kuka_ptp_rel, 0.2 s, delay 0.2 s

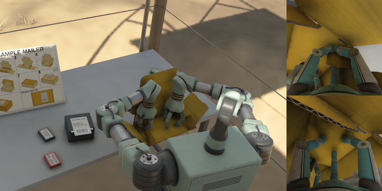R joints 78 29 -84 81 -125 105 6, 538 -139 21, -10 12 -99, -97 -21 8, 48, tips 0 -33 147, 28 15 146, -27 15 147. L joints 78 9 -85 75 -139 109 109, 543 -1 18, 3 0 -100, 22 98 1, 0, tips 0 6 146, 4 -2 145, -10 -3 145. Torso joints 307. Base. Camera -678 631 1291, 71 -35 -62, -35 -93 12

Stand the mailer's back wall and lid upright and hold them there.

R: PTP_REL {A1 1.11, A2 2.74, A3 2.94, A4 4.49, A5 0.68, A6 2.55, A7 1.80}
R: GRIP(72.6)
R: SET_thumb({thumb_x 0.0, thumb_y -6.5, thumb_z -0.1})
R: SET_index({index_x 6.4, index_y 5.1, index_z -1.0})
R: SET_middle({middle_x -5.7, middle_y 3.6, middle_z 0.5})
L: PTP_REL {A1 0.05, A2 0.15, A3 0.02, A4 0.44, A5 -0.06, A6 0.10, A7 0.23}
L: GRIP(21.0)
